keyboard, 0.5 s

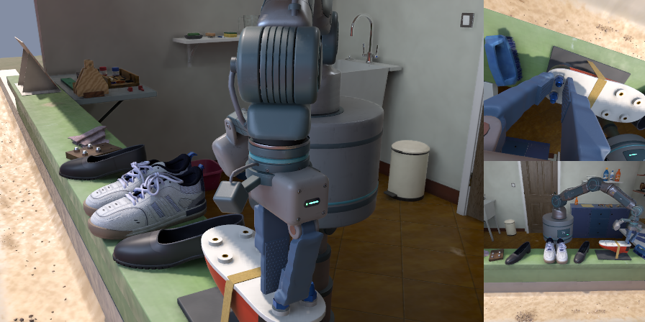R 37 313 475, 0 100 1, -48 -1 88, 19. Base. Camera 470, 0 33 95, 100 1 0

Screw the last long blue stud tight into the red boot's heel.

> a1 f13 s3 q18 x9
